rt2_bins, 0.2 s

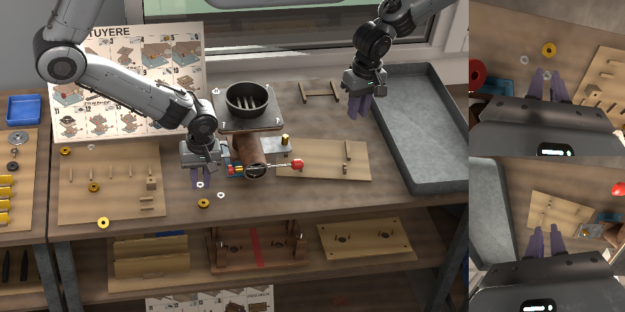R 98 -271 998, 0 0 -100, -24 97 0, 18. L 58 124 846, 0 0 -100, 2 100 0, 19. Base. Camera -1114 289 2075, 71 -15 -69, -17 -98 4

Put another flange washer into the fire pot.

0 128 128 128 128 128 128 207 113 122 152 128 128 128 220 128 128 128
